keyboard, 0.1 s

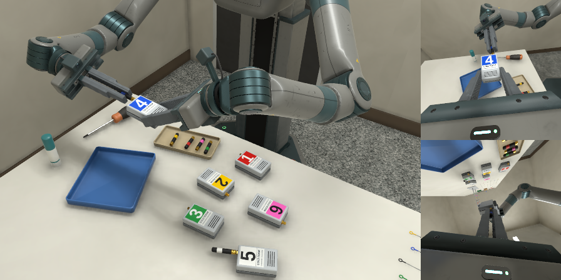R -203 501 746, 86 14 -50, 51 -39 77, 8. L -121 510 683, -74 52 43, 51 0 86, 49. Camera 702, 0 65 76, 100 0 0

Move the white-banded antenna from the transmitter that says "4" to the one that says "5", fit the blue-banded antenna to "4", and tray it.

R> i9 e1 l6 x8 L> x9
